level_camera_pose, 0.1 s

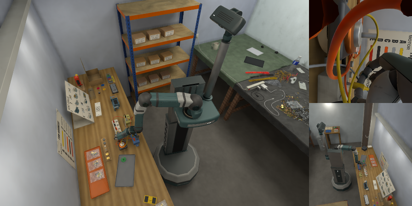R -340 1258 742, -63 62 48, -69 -17 -70, 0, tips 18 35 106, 21 56 108, 6 45 62. Base. Camera 1311, 0 75 67, 100 0 0
R415815436437562548431483430000t500500500i500500500m500500500 B500500500

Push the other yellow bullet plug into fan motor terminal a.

Rt501511494i499489494
